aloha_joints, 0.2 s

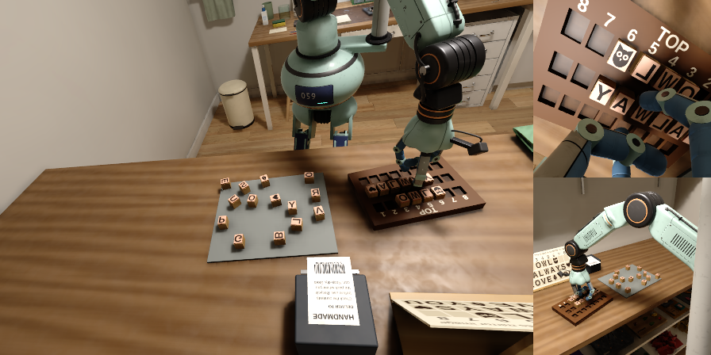R joints -33 49 74 -5 50 100, 503 333 879, 1 0 -100, 43 -90 0, 41, tips 0 28 102, 24 14 145, -26 14 146. Torso joints 289. Camera 1024 230 1356, -65 -35 -68, -32 93 -17
[-0.570, 0.857, 1.299, -0.089, 0.880, 1.746, 0.29, 0.000, 0.028, 0.102, 0.024, 0.014, 0.145, -0.026, 0.014, 0.146, 0.289]

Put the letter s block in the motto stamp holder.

[-0.491, 0.792, 1.388, -0.080, 0.852, 1.614, 0.27, 0.000, 0.028, 0.102, 0.020, 0.012, 0.146, -0.026, 0.015, 0.146, 0.289]
